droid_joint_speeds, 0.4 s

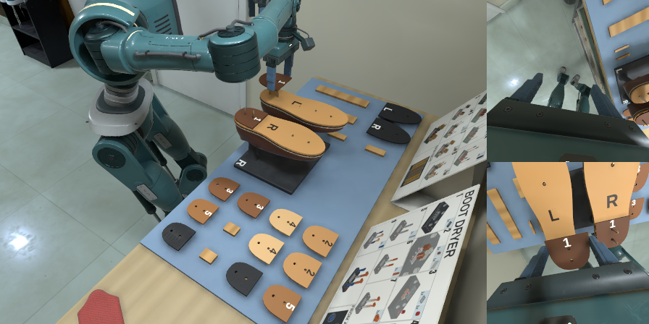R joints 102 29 -97 102 -80 88 -74, 437 -84 243, 0 -1 -100, -56 -83 0, 78. L joints 108 59 -95 121 -77 95 -100, 378 230 279, 1 1 -100, 30 -95 -1, 92. Torso joints 432. Base. Camera 348 -972 786, -1 72 -70, 100 1 0

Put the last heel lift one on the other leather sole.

[-0.11, -0.16, -0.05, -0.14, -0.09, -0.08, 0.02, 0.36, 0.00, 0.00, 0.00, 0.00, 0.00, 0.00, 0.00, 0.16, 0.000, 0.000, 0.000, 0.000]
